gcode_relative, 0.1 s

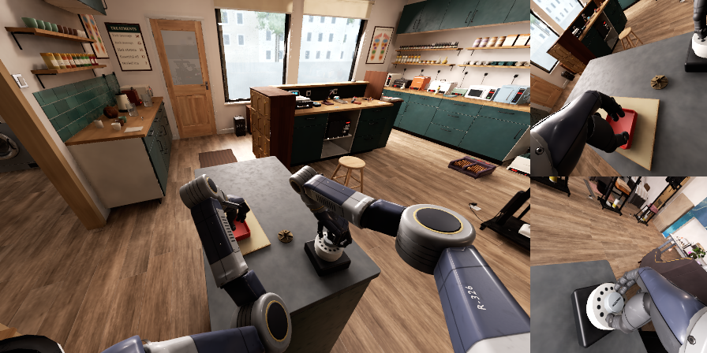R 570 -130 972, 0 0 -100, -33 -94 0, 46, tips 15 16 124, 23 77 126, 6 77 125, -10 40 66, -22 39 59. L 546 189 1011, 0 0 -100, -97 23 0, 27, tips 15 -26 124, 24 -68 125, 6 -68 126, -10 -40 66, -22 -39 59. Base. Camera 123 16 1487, 83 15 -54, 17 -98 0

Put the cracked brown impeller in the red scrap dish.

T1 G91 G1 X0.1 Y-1.1 Z10.6 A0.2 B-0.4 C3.0 S46.7
T2 G91 G1 X3.3 Y-5.6 Z-2.4 A0.0 B0.0 C0.0 S26.9
